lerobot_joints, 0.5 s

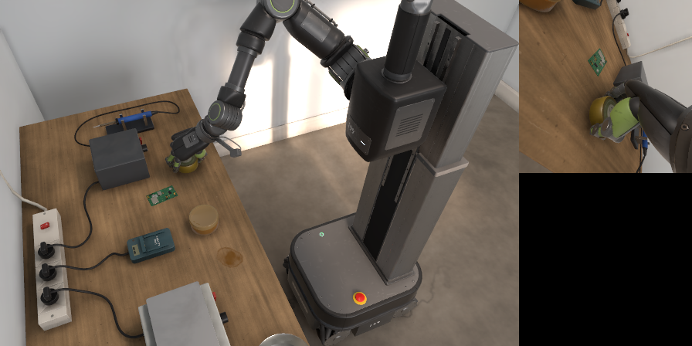R joints 140 30 18 112 64 42 -102, 530 -199 17, 1 -37 -93, 100 3 0, 54, tips 17 13 113, 25 84 113, 7 84 114, -12 47 55, -26 45 51. Torso joints 637. Camera 649 653 885, -25 -63 -74, -93 37 0
{"j1.pos": 139.6, "j2.pos": 29.9, "j3.pos": 18.2, "j4.pos": 112.5, "j5.pos": 63.8, "j6.pos": 42.3, "j7.pos": -102.4, "grip.pos": 65, "thumb_x.pos": 16.6, "thumb_y.pos": 13.4, "thumb_z.pos": 113.1, "index_x.pos": 25.1, "index_y.pos": 84.2, "index_z.pos": 113.3, "middle_x.pos": 6.8, "middle_y.pos": 83.7, "middle_z.pos": 114.1, "ring_x.pos": -11.8, "ring_y.pos": 47.1, "ring_z.pos": 55.2, "little_x.pos": -25.6, "little_y.pos": 44.9, "little_z.pos": 51.2, "t1.pos": 636.5}

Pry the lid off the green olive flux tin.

{"j1.pos": 140.4, "j2.pos": 37.6, "j3.pos": 15.8, "j4.pos": 112.3, "j5.pos": 62.8, "j6.pos": 33.3, "j7.pos": -102.8, "grip.pos": 48, "thumb_x.pos": 20.7, "thumb_y.pos": 58.1, "thumb_z.pos": 98.0, "index_x.pos": 24.5, "index_y.pos": 62.1, "index_z.pos": 112.3, "middle_x.pos": 5.9, "middle_y.pos": 60.3, "middle_z.pos": 108.6, "ring_x.pos": -11.9, "ring_y.pos": 47.7, "ring_z.pos": 55.1, "little_x.pos": -25.6, "little_y.pos": 45.9, "little_z.pos": 51.2, "t1.pos": 635.8}
